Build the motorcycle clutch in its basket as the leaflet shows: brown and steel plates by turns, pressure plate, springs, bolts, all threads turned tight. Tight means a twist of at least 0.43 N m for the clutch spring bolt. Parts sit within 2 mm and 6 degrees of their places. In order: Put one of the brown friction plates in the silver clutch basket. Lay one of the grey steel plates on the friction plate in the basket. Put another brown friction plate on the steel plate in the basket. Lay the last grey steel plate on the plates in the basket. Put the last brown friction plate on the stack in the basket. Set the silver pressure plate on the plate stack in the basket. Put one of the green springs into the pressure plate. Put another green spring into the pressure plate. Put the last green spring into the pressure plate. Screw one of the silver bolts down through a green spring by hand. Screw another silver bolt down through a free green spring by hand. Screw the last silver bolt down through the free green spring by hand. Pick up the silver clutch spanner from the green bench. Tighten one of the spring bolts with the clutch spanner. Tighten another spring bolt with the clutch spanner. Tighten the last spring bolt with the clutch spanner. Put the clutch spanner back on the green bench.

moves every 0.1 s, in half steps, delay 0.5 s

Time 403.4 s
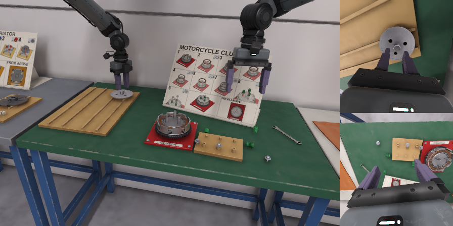C527 R562568424499599489400500504094e612477381 L448606522500600500567501574036e408492476

L500522500
L501530499
L501532499
L500520500
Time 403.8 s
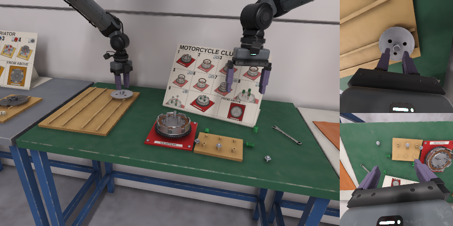C527 R562568424499599488400500504094e612477381 L448607522500600500567500574036e408492476

L500508500
L499502501
hold
hold
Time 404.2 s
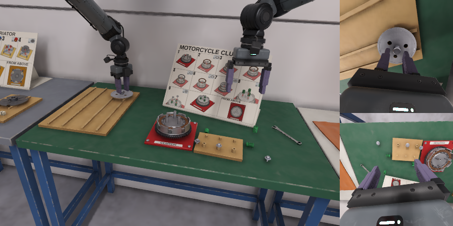C527 R562568424499599488400500504094e612477381 L448612522499600500567501574036e412493476

L500500500500500500464
hold
hold
hold
hold
